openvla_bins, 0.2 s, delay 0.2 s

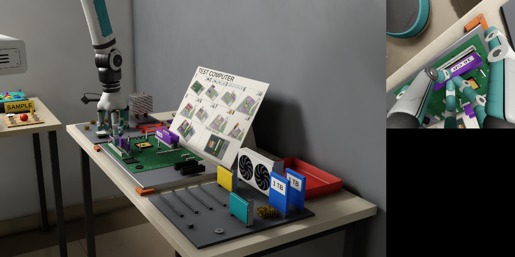R -263 16 1557, 4 95 32, 88 -18 44, 3, tips 0 -9 145, 90 -29 145, 5 8 146, -6 8 146, -89 -29 145. Base. Camera 555, 0 -96 -29

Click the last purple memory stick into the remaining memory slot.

128 134 130 129 127 127 56 128 127 129 127 128 129 128 128 128 128 128 128 128 128 128 128 128 128
